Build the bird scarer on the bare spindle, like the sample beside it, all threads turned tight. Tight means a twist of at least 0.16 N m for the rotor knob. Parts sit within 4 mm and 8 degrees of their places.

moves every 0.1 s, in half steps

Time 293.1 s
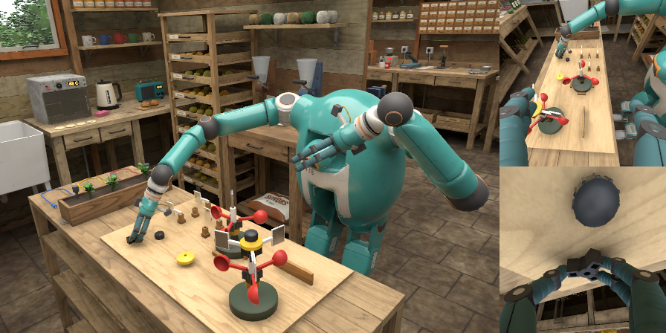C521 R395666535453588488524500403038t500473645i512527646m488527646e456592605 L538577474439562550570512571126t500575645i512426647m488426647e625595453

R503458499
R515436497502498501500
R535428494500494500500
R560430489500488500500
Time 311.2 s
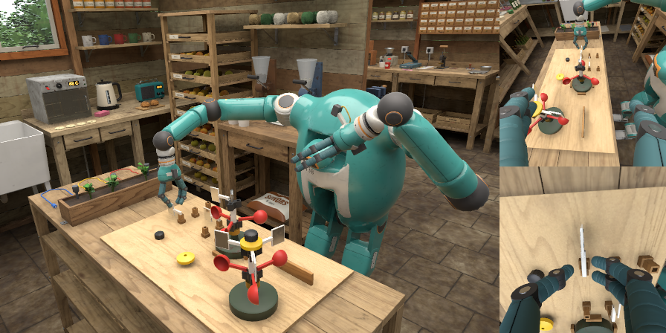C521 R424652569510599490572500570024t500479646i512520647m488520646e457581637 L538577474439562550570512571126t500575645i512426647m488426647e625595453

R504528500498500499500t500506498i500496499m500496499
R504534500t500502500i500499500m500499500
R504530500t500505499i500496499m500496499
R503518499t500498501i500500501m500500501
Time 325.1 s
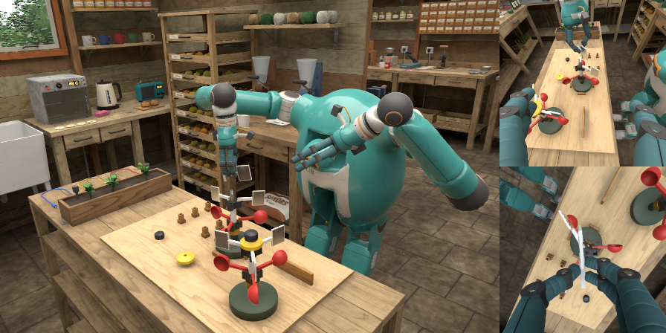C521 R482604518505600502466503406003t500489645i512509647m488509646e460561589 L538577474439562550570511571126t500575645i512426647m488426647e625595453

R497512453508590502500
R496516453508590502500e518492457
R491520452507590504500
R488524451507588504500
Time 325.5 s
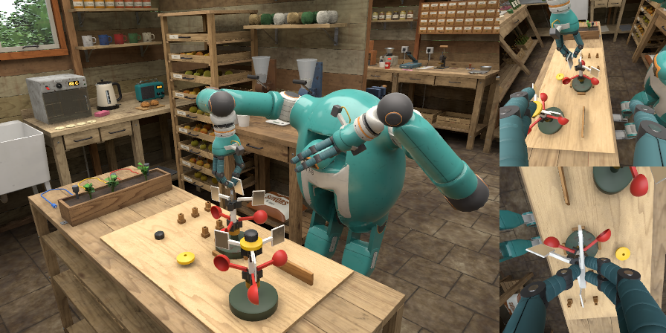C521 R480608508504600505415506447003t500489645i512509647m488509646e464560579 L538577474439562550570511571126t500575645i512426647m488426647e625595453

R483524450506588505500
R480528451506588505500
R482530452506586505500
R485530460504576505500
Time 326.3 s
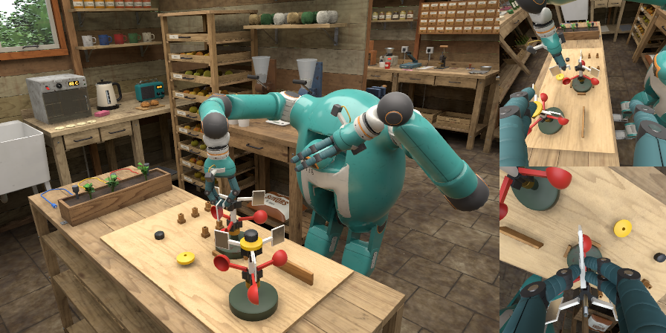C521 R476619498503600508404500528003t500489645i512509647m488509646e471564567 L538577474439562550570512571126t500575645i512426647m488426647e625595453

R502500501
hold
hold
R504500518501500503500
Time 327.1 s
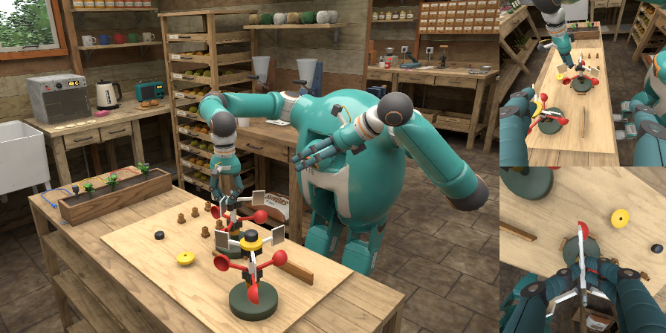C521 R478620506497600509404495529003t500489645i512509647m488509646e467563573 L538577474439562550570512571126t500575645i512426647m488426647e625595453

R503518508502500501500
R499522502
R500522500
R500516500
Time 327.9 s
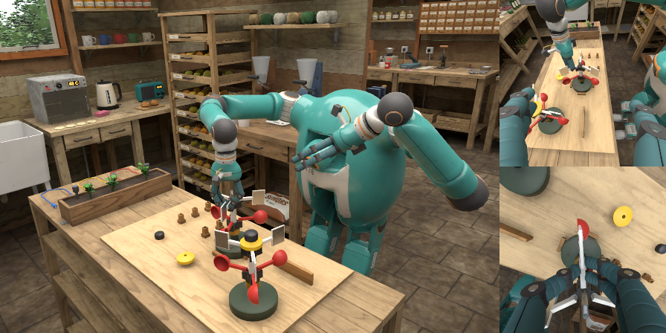C521 R478625506497600509404495528003t500489645i512509647m488509646e466566574 L538577474439562550570512571126t500575645i512426647m488426647e625595453

Rt500499500i500499500m500499500
Rt500498500i500502500m500502500
Rt500498500i500503500m500503500
Rt500497500i500504500m500504500
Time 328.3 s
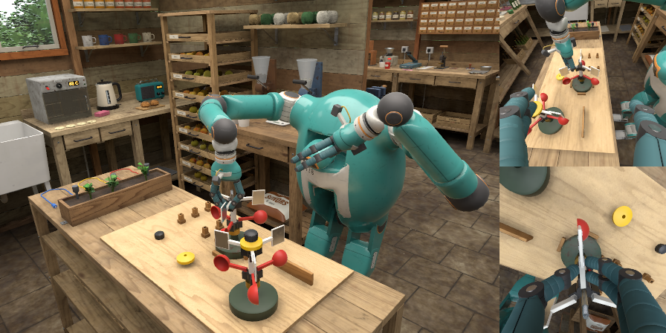C521 R478625506497600509404495528008t500487645i512511647m488511647e466566574 L538577474439562550570512571126t500575645i512426647m488426647e625595453

Rt500492500i500509500m500508500
Rt500484500i500516500m500516500
Rt500478500i500523500m500522500
Rt500476500i500525500m500525500
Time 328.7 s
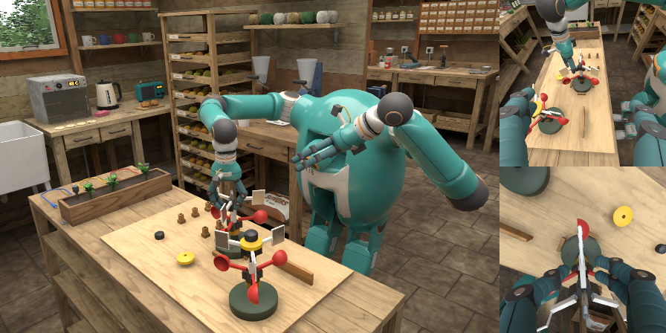C521 R478625506497600509404495528042t500469646i512529647m488528647e466566574 L538577474439562550570512571126t500575645i512426647m488426647e625595453

hold
hold
hold
Rm500502500
hold
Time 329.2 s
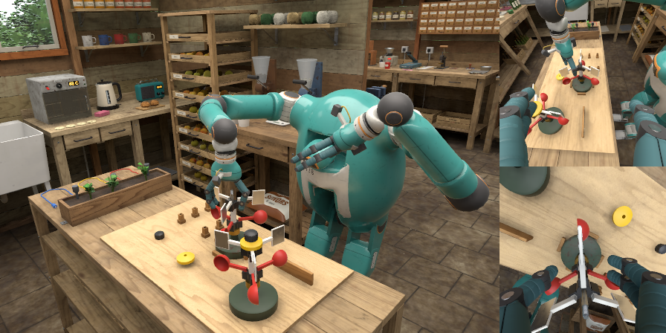C521 R478625506497600509404495528069t500456645i512543647m488542647e466566574 L538577474439562550570512571126t500575645i512426647m488426647e625595453

R500488500
R500468500
R493452496498488499500
R485452494497464501500
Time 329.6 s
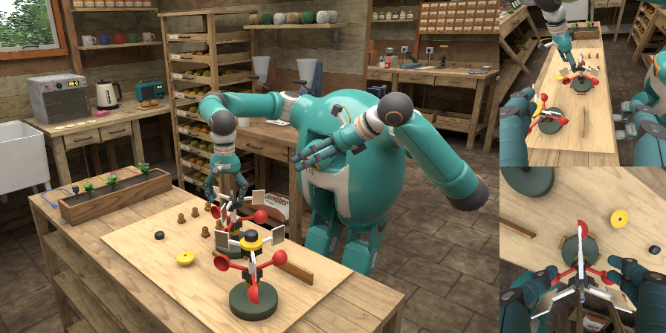C521 R477618506497600508403495522069t500456645i512543647m488542647e466563574 L539577474439562550570512571126t500575645i512426647m488426647e625595453

R475464496496440500500
R466482496495422502500e494492515
R460496495495412502500e492498516
R460500495495408504500e492502516
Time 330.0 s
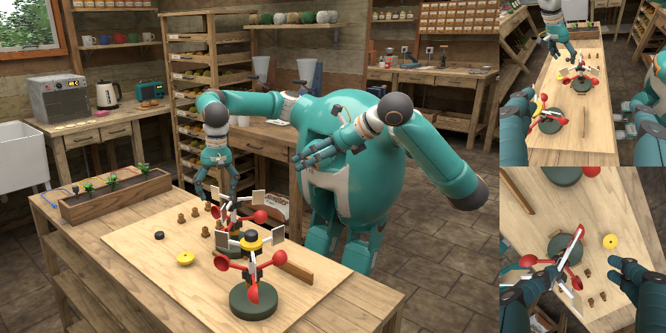C521 R469614505494600502406495465069t500456645i512543647m488542647e465561577 L538577474439562550570512571126t500575645i512426647m488426647e625595453

R462502496496408507500e489508517
R461498493495408509500e491504518
R462504496497410510500e492506516
R460506495499408511500e492508516
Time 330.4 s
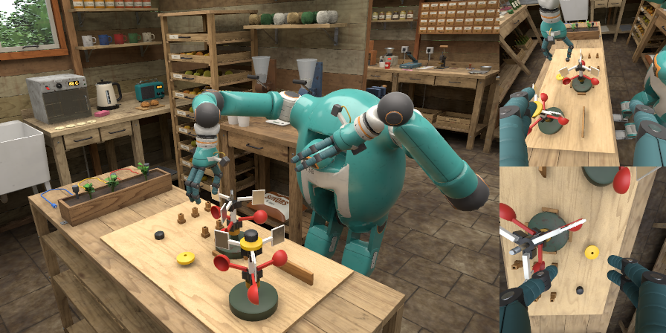C521 R461615503490599494450490414069t500456645i512543647m488542647e463562580 L539577474439562550570512571126t500575645i512426647m488426647e625595453

R460518495500408513500e490514515
R461532493501408516500e489520517
R463542494501410516500e489522517
R462562496501410519500
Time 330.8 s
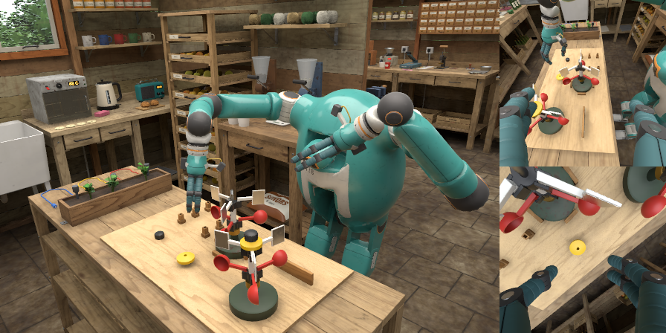C521 R452623502487598487515489402069t500456645i512543647m488542647e461566583 L538577474439562550570512571126t500575645i512426647m488426647e625595453

R462582496501414519500
R464594495503418520500
R469604495503428520500
R475606496502440517500
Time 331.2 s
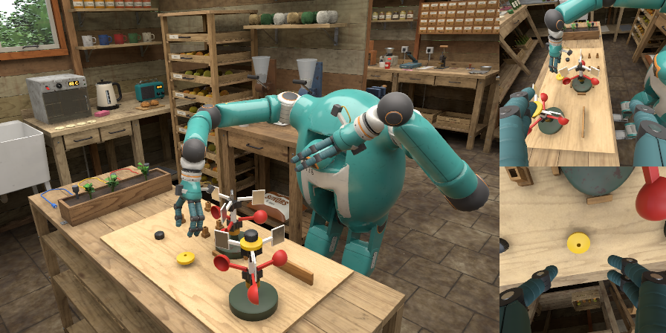C521 R445643501483597481567497426069t500456645i512543647m488542647e459577586 L538577474439562550570512571126t500575645i512426647m488426647e625595453

R483592498502456513500e502542501
R489570499501476507500e504528497
R496540500
R500516500
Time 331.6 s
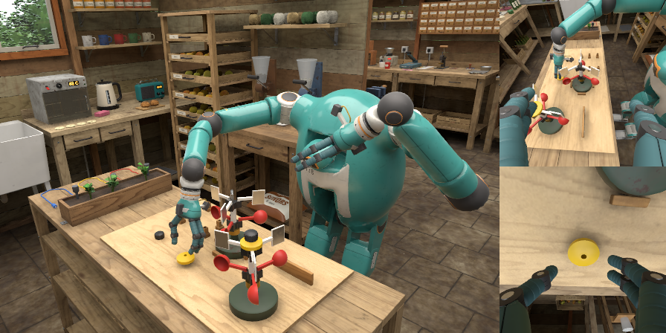C521 R443656501483596479578500437069t500456645i512543647m488542647e460584586 L538577474439562550570512571126t500575645i512426647m488426647e625595453

R500504500500500500500
R500500500
hold
R500506500
R500516500
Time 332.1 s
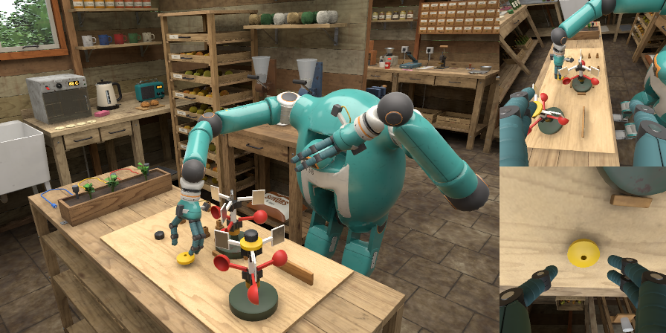C521 R443657501483596479578500437069t500456645i512543647m488542647e460584585 L538577474439562550570512571126t500575645i512426647m488426647e625595453

R503526499
R501534498
R501534498
R501528498
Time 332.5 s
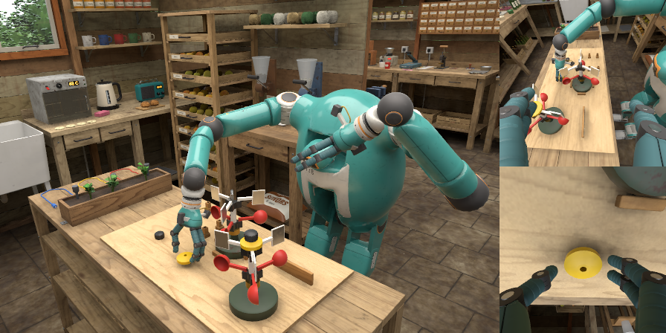C521 R444664500483596479578500437069t500456645i512543647m488542647e461588584 L538577474439562550570511571126t500575645i512426647m488426647e625595453

R500520500
hold
hold
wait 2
Rt500504500i500496500m500496500
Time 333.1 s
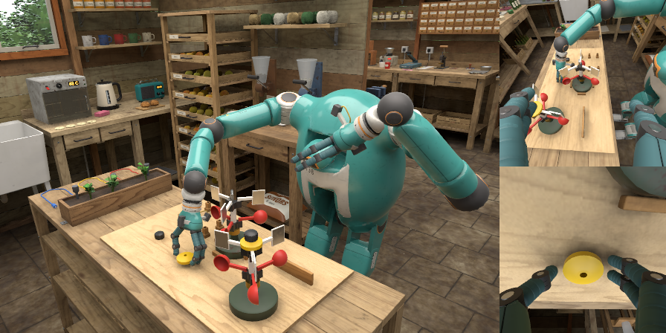C521 R444666500483596479578500437069t500456645i512543647m488542647e461589584 L538577474439562550570512571126t500575645i512426647m488426647e625595453

Rt500512500i500488500m500488500
Rt500512500
Rt500512500i500488500m500488500
Rt500501499i500499499m500499499
Rt500506499i500496499m500496499
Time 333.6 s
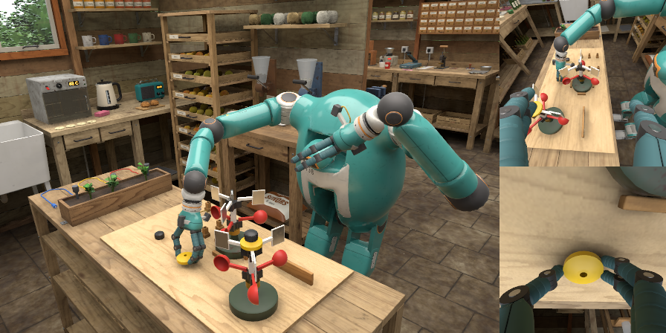C521 R443666500483596479578500437050t500466646i512533647m488533647e461589584 L538577474439562550570512571126t500575645i512426647m488426647e625595453

Rt500511497i500493498m500493498
Rt500514497i500490498m500491498
Rt500514497i500489498m500489498
hold
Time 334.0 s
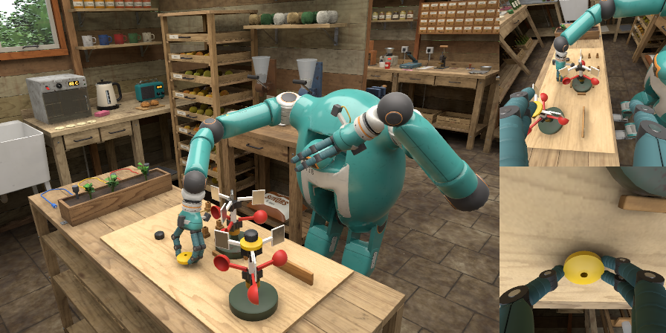C521 R443666500483596479578500437048t500467645i512533647m488532646e461589584 L538577474439562550570512571126t500575645i512426647m488426647e625595453

hold
R500480500i500489498
R502456501
R504430502
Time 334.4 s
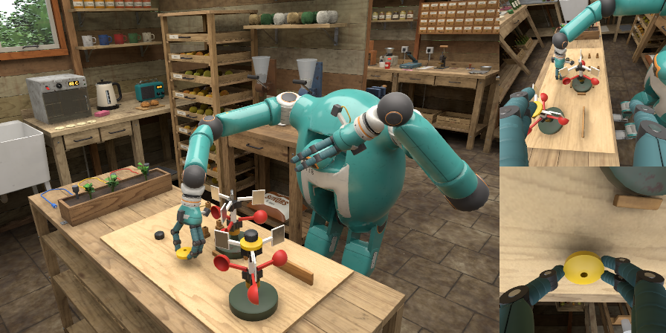C521 R444659501483596479578500437048t500467645i512533647m488532646e460587585 L538577474439562550570512571126t500575645i512426647m488426647e625595453

R510414503500498500500
R515398506500496500500e489442517
R521394511e491438518
R523394512500496500500e495442518
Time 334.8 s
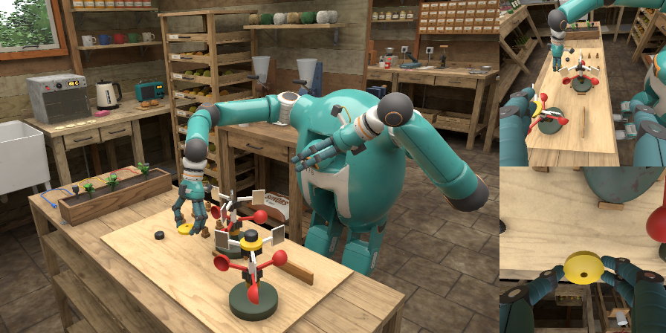C521 R447638502483596478579500439048t500467645i512533647m488532646e458576588 L538577474439562550570511571126t500575645i512426647m488426647e625595453

R524392510500496500500e499446515
R524392510501496498500e501446512
R527400514501494498500e503450511
R535398516500492500500e504450513
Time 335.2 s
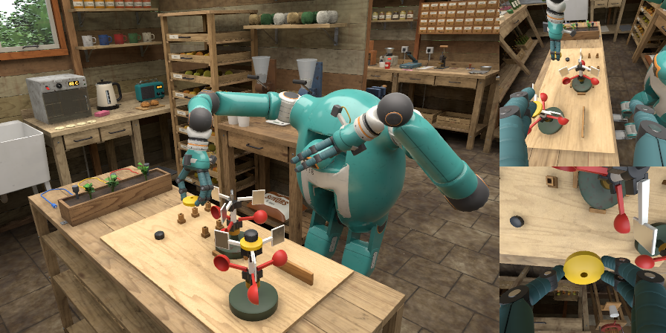C521 R453615505484596477582500442048t500467645i512533647m488532646e458565592 L538577474439562550570512571126t500575645i512426647m488426647e625595453

R545402521500492500500e505450516
R565436532503490499500
R580460537501486498500
R590480543500482500500
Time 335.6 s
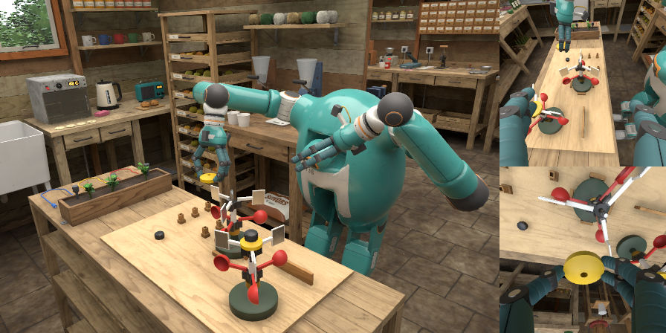C521 R467603512486596476586500450048t500467645i512533647m488532646e459557596 L538577474439562550570511571126t500575645i512426647m488426647e625595453

R590494543500484500500
R571500533501488498500
R549502523501490498500
R524502510
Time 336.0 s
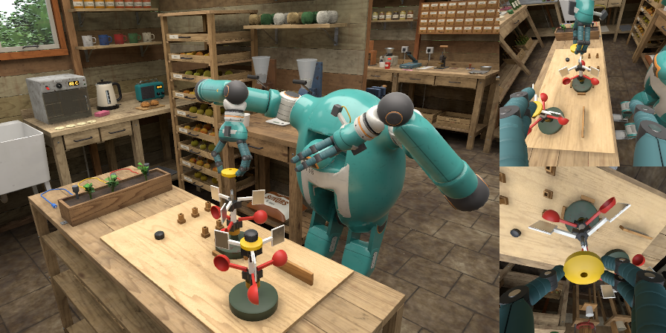C521 R481602518488596475591500458048t500467645i512533647m488532646e458555600 L538577474439562550570512571126t500575645i512426647m488426647e625595453

R507500504
hold
hold
R498520499503500499500e500502500
R496540498
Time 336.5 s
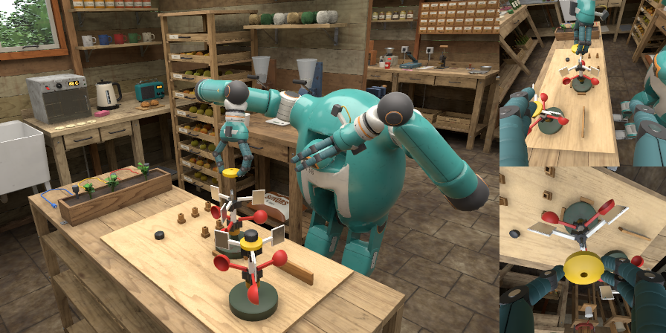C521 R481604518488596476591500458048t500467645i512533647m488532646e458555600 L539577474439562550570512571126t500575645i512426647m488426647e625595453

R497548496501500498500
R496548498501500498500
R498540499
R500528500
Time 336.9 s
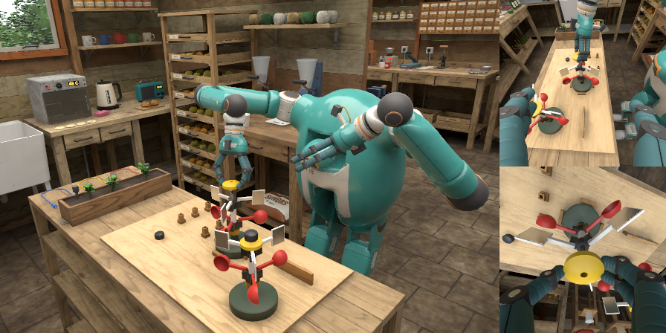C521 R480613518489597476591500458048t500467645i512533647m488532646e457560600 L538577474439562550570511571126t500575645i512426647m488426647e625595453

hold
R500504500
hold
hold
R500510500
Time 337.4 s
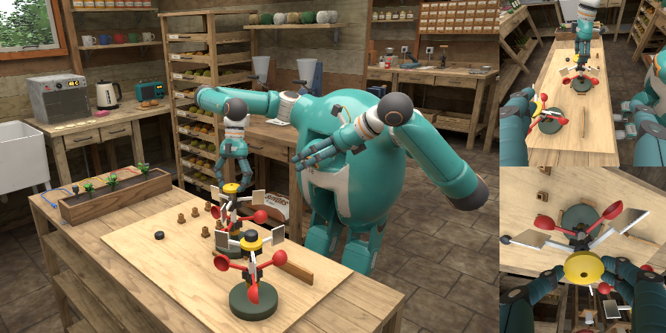C521 R481615518489597476591500458048t500467645i512533647m488532646e457561600 L538577474439562550570512571126t500575645i512426647m488426647e625595453

R500522500
R500530500
R500528500
R500524500
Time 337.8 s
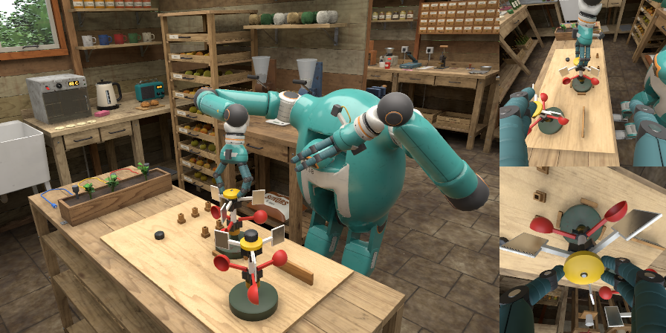C521 R481621518489597476591500458048t500467645i512533647m488532646e457564600 L538577474439562550570512571126t500575645i512426647m488426647e625595453

R500518500
R500510500
hold
hold
Rt500510498i500492499m500492499
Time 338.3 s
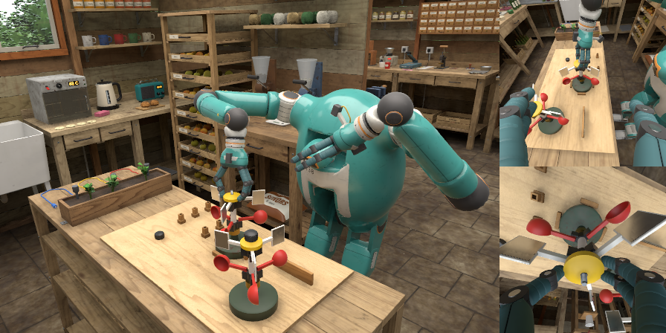C521 R481623518489597476591500458049t500466645i512533647m488533647e456565600 L538577474439562550570512571126t500575645i512426647m488426647e625595453

Rt500503500i500497500m500497500
Rt500499500i500501500m500501500
Rt500498500i500502500m500502500
Rt500497500i500504500m500503500
Rt500496500i500504500m500504500
Rt500494500i500505500m500506500
Rm500504500
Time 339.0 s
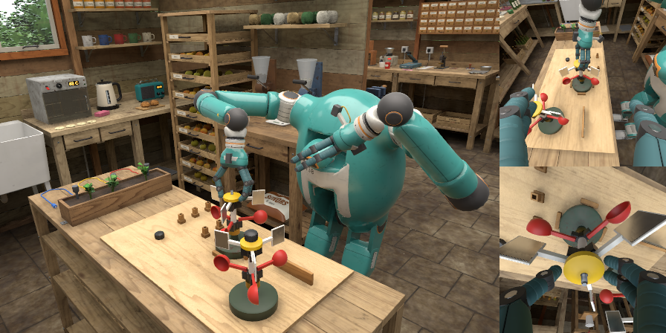C521 R481623518489597476591500458060t500461645i512538647m488538647e456565600 L538577474439562550570512571126t500575645i512426647m488426647e625595453

Rt500497500m500503500
hold
R500498500
R503482504
R502462510
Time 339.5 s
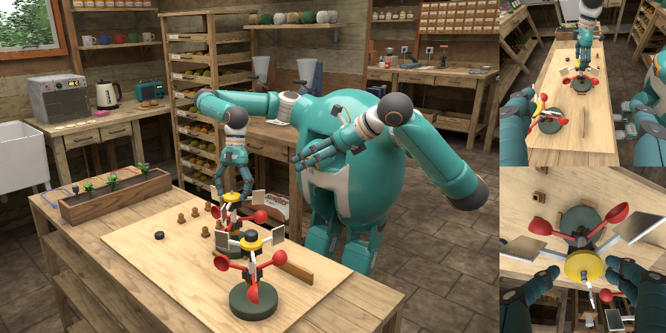C521 R481621519489597476591500458063t500459645i512539647m488540647e456564600 L538577474439562550570512571126t500575645i512426647m488426647e625595453

R496442516500502500500
R483436523502506501500e503462524
R449454525501514503500e499472536
R415482525499522502500e496490546
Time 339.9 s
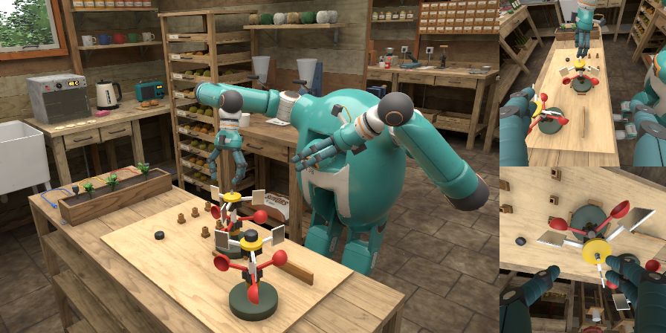C521 R473610523486596477587501451063t500459645i512539647m488540647e457558605 L539577474439562550570511571126t500575645i512426647m488426647e625595453

R398500526499524502500
R396498527498524504500
R397500525498526504500
R399504524495526504500
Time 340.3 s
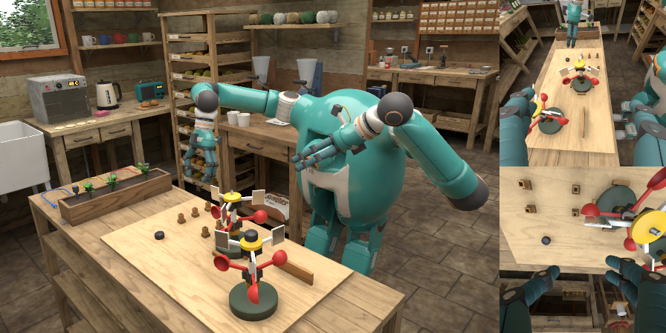C521 R451610529481596479576501436063t500459645i512539647m488540647e456559614 L539577474439562550570512571126t500575645i512426647m488426647e625595453

R401518525495524504500
R404536524495522504500
R415556521498520504500
R427572518498518504500e497524510
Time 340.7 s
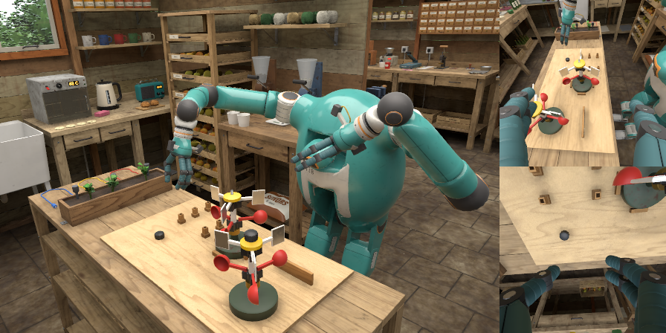C521 R432619534475595480565501424063t500459645i512539647m488540647e455563619 L538577474439562550570512571126t500575645i512426647m488426647e625595453

R438584515496514503500e496528507
R445588514496512503500
R451594512498512504500
R454592510496512503500
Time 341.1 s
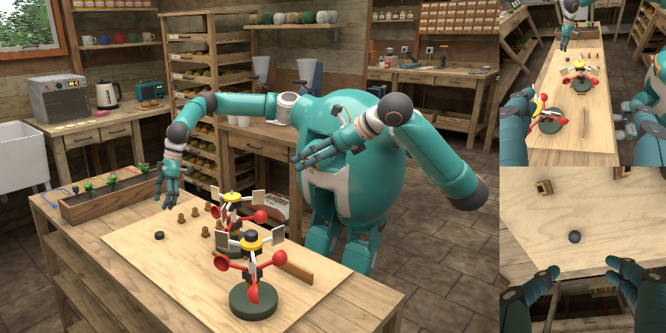C521 R420638537472594481558501418063t500459645i512539647m488540647e454570619 L538577474439562550570512571126t500575645i512426647m488426647e625595453

R459594510496510503500
R469590508498508504500
R482572504499504502500
R493550501
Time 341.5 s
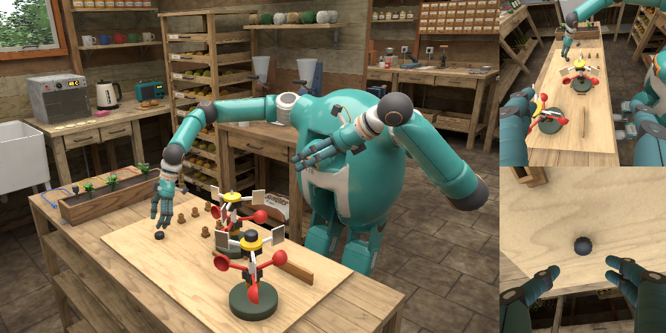C521 R414655538470594481554500416063t500459645i512539647m488540647e454580617 L538577474439562550570512571126t500575645i512426647m488426647e625595453

R497524501
hold
hold
R503518499t500504500i500496500m500496500e500500496
